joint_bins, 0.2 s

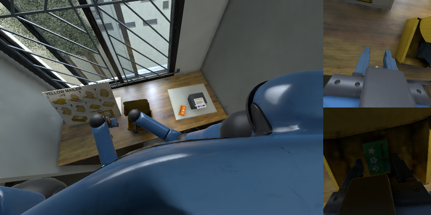R joints -42 6 90 -10 -88 51, 420 45 44, 21 -3 -98, -15 -99 0, 67. L joints 3 -9 118 2 -97 -10, 419 225 106, 21 -3 -98, -13 -99 0, 32. Torso joints 709. Base. Camera 90 -19 864, 42 -14 -90, -31 -95 0

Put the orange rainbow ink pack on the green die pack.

126 118 161 127 105 131 201 128 128 128 128 128 128 88 128 128 128 128
